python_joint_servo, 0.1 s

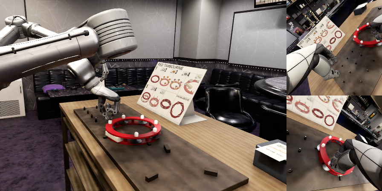R joints 104 34 -88 107 -111 90 -64, 540 7 75, 2 1 -100, 94 -35 2, 0, tips 17 40 133, 19 53 133, 7 48 73, -11 45 65. L joints 118 92 -109 134 80 -49 52, 558 274 195, 0 0 -100, -94 34 0, 27, tips 15 -29 134, 25 -72 135, 6 -72 135, -11 -44 71. Torso joints 584. Camera 283 -794 376, 44 87 -24, 89 -45 3
right.servo_j([1.823, 0.600, -1.533, 1.875, -1.930, 1.569, -1.110])
right.gripper.move(0.000)
right.move_thumb(0.017, 0.040, 0.133)
right.move_index(0.019, 0.053, 0.133)
right.move_middle(0.007, 0.048, 0.073)
right.move_ring(-0.011, 0.045, 0.065)
left.servo_j([2.061, 1.598, -1.910, 2.344, 1.402, -0.851, 0.903])
left.gripper.move(0.027)
left.move_thumb(0.015, -0.029, 0.134)
left.move_index(0.025, -0.072, 0.135)
left.move_middle(0.006, -0.072, 0.135)
left.move_ring(-0.011, -0.044, 0.071)
torso.move(0.584)

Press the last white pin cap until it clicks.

right.servo_j([1.805, 0.584, -1.548, 1.869, -1.935, 1.560, -1.110])
right.move_thumb(0.018, 0.042, 0.133)
right.move_index(0.019, 0.057, 0.135)
right.move_ring(-0.011, 0.045, 0.064)
left.servo_j([2.061, 1.595, -1.910, 2.339, 1.408, -0.850, 0.899])
left.move_thumb(0.015, -0.029, 0.135)
left.move_ring(-0.010, -0.043, 0.071)
torso.move(0.583)
